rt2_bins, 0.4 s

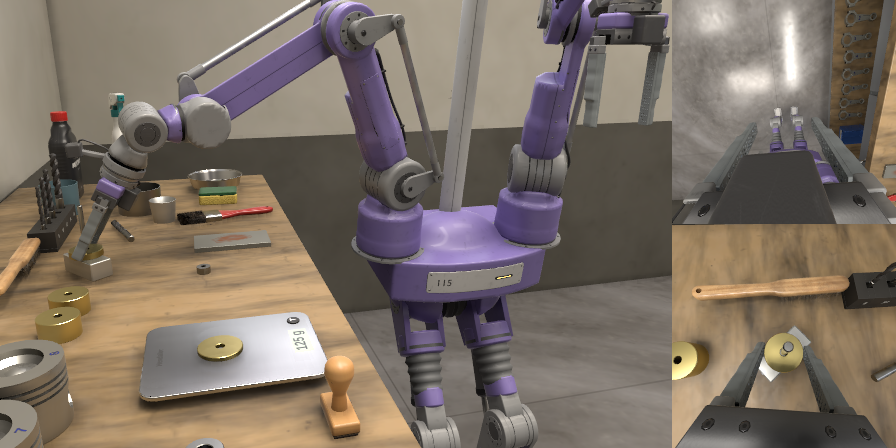R 87 -791 50, -8 -49 -87, -99 16 0, 56. L 414 -9 286, 0 0 -100, 0 -100 0, 80. Camera 1101 -592 383, -93 23 -30, 24 97 0

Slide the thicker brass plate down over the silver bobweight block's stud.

0 128 128 126 128 128 128 2 128 128 128 128 128 128 0
